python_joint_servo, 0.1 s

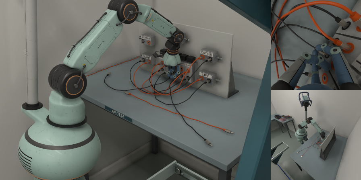R joints 3 37 79 17 50 -13, 595 23 61, 11 21 -97, 99 -2 11, 16, tips 0 28 100, 9 3 144, -9 3 144. Torso joints 249. Base. Camera -644 -1115 778, 59 68 -43, 74 -67 -4
arm.servo_j([0.052, 0.645, 1.387, 0.296, 0.870, -0.226])
arm.gripper.move(0.016)
arm.move_thumb(0.000, 0.028, 0.100)
arm.move_index(0.009, 0.003, 0.144)
arm.move_middle(-0.009, 0.003, 0.144)
torso.move(0.249)
base.move(0.000, 0.000, 0.000)

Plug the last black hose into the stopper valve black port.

arm.servo_j([0.054, 0.608, 1.452, 0.326, 0.783, -0.251])
arm.gripper.move(0.001)
arm.move_index(0.005, 0.004, 0.142)
arm.move_middle(-0.005, 0.004, 0.142)
